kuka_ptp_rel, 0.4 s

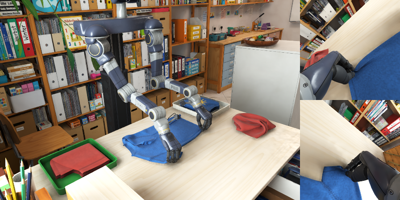R joints -33 31 47 60 -24 -45 3, 621 -167 16, 0 -1 -100, 99 -15 0, 0, tips 15 37 124, 22 51 126, 4 51 126, -12 47 121, -28 49 109. L joints -5 11 1 78 -2 -50 4, 549 166 15, 1 -1 -100, -100 2 -1, 0, tips 15 -34 124, 21 -48 125, 3 -46 125, -13 -47 122, -27 -49 109. Torso joints 632. Base. Camera 1251 -853 717, -70 61 -38, 67 74 -5

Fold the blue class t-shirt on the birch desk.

R: PTP_REL {A1 -2.78, A2 -1.10, A3 2.34, A4 3.67, A5 0.99, A6 -1.10, A7 -1.21}
L: PTP_REL {A1 -0.12, A2 -0.93, A3 -0.06, A4 1.49, A5 -0.34, A6 0.15, A7 0.27}
